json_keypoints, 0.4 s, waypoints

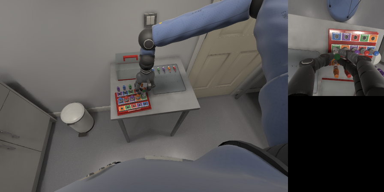R 623 -85 960, -3 6 -100, -7 100 6, 9, tips 0 -17 176, 15 16 178, -15 14 178. Base. Head -8 57. Camera 128 -15 1679, 53 -7 -84, -14 -99 0
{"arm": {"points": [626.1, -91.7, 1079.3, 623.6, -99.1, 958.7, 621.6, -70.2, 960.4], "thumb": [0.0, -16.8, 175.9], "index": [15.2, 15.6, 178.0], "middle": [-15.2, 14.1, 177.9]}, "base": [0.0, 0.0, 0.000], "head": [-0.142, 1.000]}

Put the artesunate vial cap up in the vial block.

{"arm": {"points": [626.2, -92.0, 1072.7, 623.6, -94.7, 952.4, 622.2, -74.7, 953.6], "thumb": [0.0, -13.1, 174.8], "index": [15.2, 11.9, 176.0], "middle": [-15.2, 11.1, 176.9]}, "base": [0.0, 0.1, 0.000], "head": [-0.142, 0.997]}
